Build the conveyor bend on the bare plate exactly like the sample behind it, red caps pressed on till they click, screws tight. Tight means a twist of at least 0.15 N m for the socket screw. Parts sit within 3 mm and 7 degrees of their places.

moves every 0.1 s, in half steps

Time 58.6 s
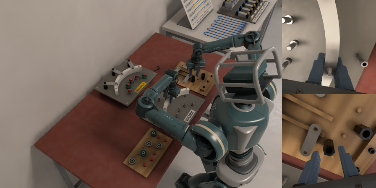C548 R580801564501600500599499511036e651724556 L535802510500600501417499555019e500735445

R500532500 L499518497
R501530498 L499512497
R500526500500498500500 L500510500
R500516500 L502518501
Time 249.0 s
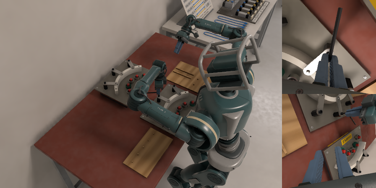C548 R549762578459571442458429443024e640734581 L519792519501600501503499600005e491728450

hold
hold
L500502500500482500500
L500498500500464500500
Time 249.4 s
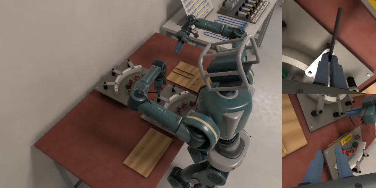C548 R549762578459571442458429443024e640734581 L519792519501600500503500600005e491728450

L500480500500472500500e503480497
L505462504500488500500
L526458524500488500500
L551466543500482500500
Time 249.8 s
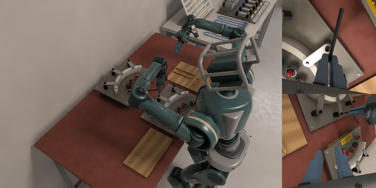C548 R549762578459571442458429443024e640734581 L521785521501600500487500599005e494724452

L566482554500478500500
L571494558502474501500
L569500559502474501500
L565502556502476501500
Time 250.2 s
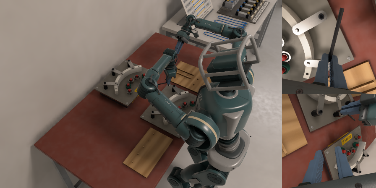C548 R549762578459571442458429443024e640734581 L536783534501600500469500595005e505723466

L553506541500482500500
L533508526500488500500
L514506513
hold
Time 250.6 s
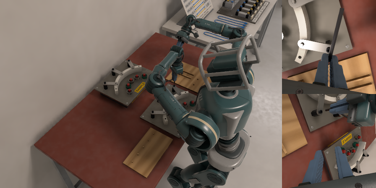C548 R549762578459571442458429443024e640734581 L544784541501600500460500591005e513724473

hold
hold
hold
L501514498500476500500
L501526498500454500500
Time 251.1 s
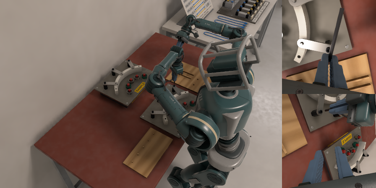C548 R549762578459571442458429443024e640734581 L544784541501600500458500591005e513725473

L501528498500454500500
L503522499502468501500
L501516498500488500500
L500510500500506500500
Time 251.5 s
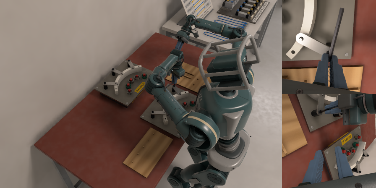C548 R549762578459571442458429443024e640734581 L544790540501600500433500575005e512726473

L499506502500514500500
L500506500500518500500
L500504500500520500500
L500502500500520500500
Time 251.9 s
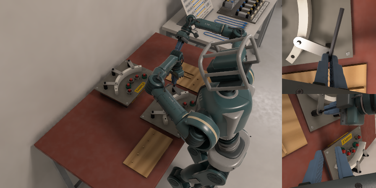C548 R549763578459571442458429443024e640734581 L544791540501600501443500582005e512727473

L500500500500524500500
L500500500500532500500
L499500502498548499500
L499502502498562499500
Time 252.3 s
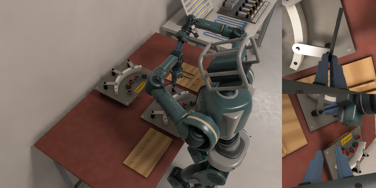C548 R549763578459571442458429443024e640734581 L544792541501600501461500592005e512728473

L499502502500564500500
L499500502500558500500
L499500502500536500500
hold
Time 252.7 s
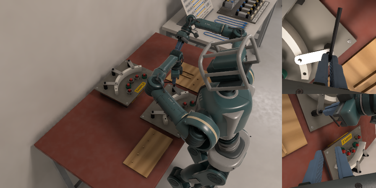C548 R549762578459571442458429443024e640734581 L544792541501600501504499600005e512730474

hold
L500500500500482500500e503492499
L500498500500464500500
L501478498500472500500
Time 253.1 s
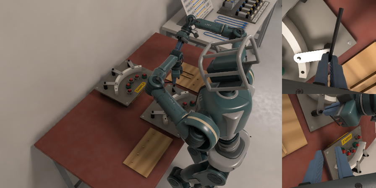C548 R549763578459571442458429443024e640734581 L544791541501600501491499600005e512729473

R497500497 L497456497503494497500
R486500480 L484444484511512491500
R471502461 L470442469519522487500
R455502438 L460452457529530484500
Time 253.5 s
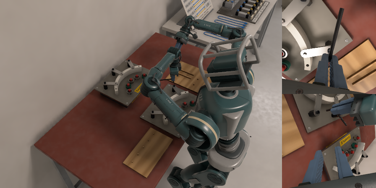C548 R547763575459571442458429443024e638734581 L542782539505600507493494600005e505724466

R444504424e472486503 L455466451536536483500
R439504418e461484504 L456478449537538483500
R439504418e457484502 L456482449539538486500
R440504416 L454482448540536488500
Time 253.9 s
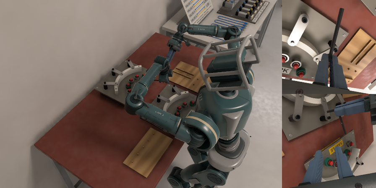C548 R533764557459571442458430443024e630731582 L531774526523592533520462590005e486730441

R442502417 L454482448541534491500
R442502417 L456482449542532493500
R441504419 L459482454540528495500
R442504421 L468486464531520496500
